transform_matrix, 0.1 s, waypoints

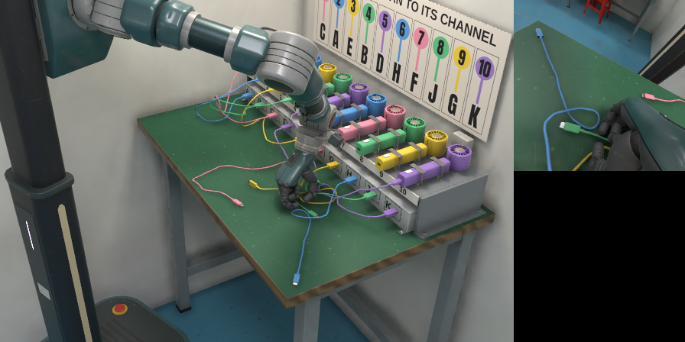R 325 -433 -1, 10 -26 -96, -91 37 -19, 4, tips 17 33 106, 18 61 108, 6 43 74, -10 40 66, -21 39 59. Base. Camera -665 -1125 892, 64 54 -55, 65 -76 0
matrix: -0.407 -0.908 0.098 0.325 -0.891 0.370 -0.264 -0.433 0.203 -0.194 -0.960 -0.001; gripper: 0.004; thumb: 0.017 0.033 0.106; index: 0.018 0.061 0.108; middle: 0.006 0.043 0.074; ring: -0.010 0.040 0.066; little: -0.021 0.039 0.059
base: 0.000 0.000 0.000

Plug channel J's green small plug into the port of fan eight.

matrix: -0.312 -0.946 0.086 0.322 -0.926 0.283 -0.248 -0.446 0.211 -0.157 -0.965 -0.003; middle: 0.006 0.043 0.075
